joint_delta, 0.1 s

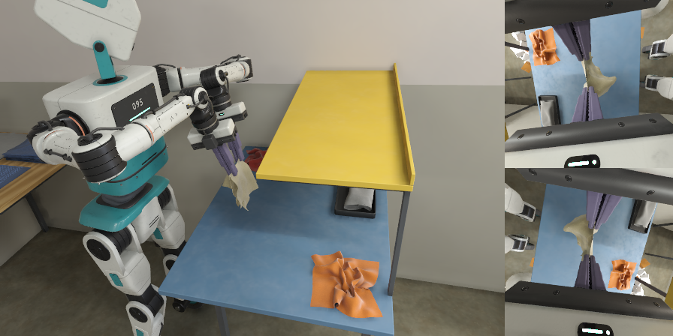R joints 100 25 -89 108 89 -79 -17, 443 -4 275, 21 20 -95, 95 18 25, 2. L joints 90 35 -77 120 81 -94 3, 427 84 273, 28 -10 -96, -95 -18 -26, 2. Torso joints 409. Base. Camera 886 -815 841, -36 77 -52, 92 37 -9

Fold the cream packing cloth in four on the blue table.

R487412494421523493524498 L470586515507540513419502 B500500500
